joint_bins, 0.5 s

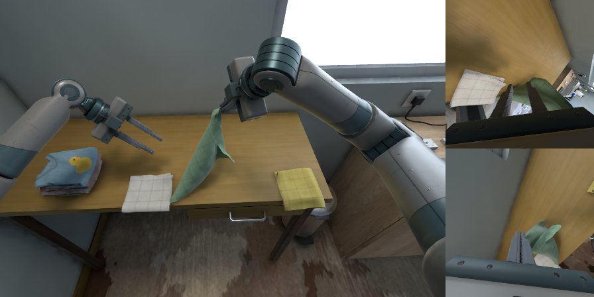R joints 64 25 -53 125 48 -100 -32, 621 -36 1104, 57 29 -77, -75 -21 -63, 2. L joints 47 43 -40 93 95 -84 73, 619 195 965, -2 -67 -74, 62 -59 51, 37. Torso joints 766. Base. Head -3 49. Camera 134 -3 1488, 66 -3 -75, -5 -100 0

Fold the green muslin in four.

127 133 125 122 136 127 121 9 146 120 115 126 112 110 79 68 128 128 128 128 128 128
